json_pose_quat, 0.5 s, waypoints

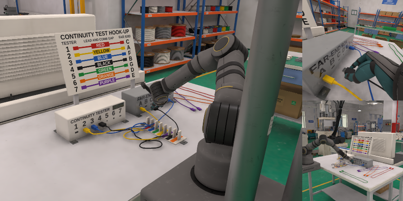R 543 -276 42, 60 -3 -80, -5 -100 1, 8, tips 13 26 105, 13 53 106, 6 38 53. Base. Camera -200 564 525, 63 -68 -37, -73 -68 3
{"arm": {"position": [0.543, -0.276, 0.042], "rotation": [0.011, 0.948, -0.020, 0.319], "gripper": 0.008, "thumb": [0.013, 0.026, 0.105], "index": [0.013, 0.053, 0.106], "middle": [0.006, 0.038, 0.053]}, "base": [0.000, 0.000, 0.000]}

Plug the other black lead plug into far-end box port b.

{"arm": {"position": [0.555, -0.276, 0.038], "rotation": [0.011, 0.947, -0.020, 0.319], "gripper": 0.000, "thumb": [0.015, 0.035, 0.102], "index": [0.014, 0.044, 0.103]}}
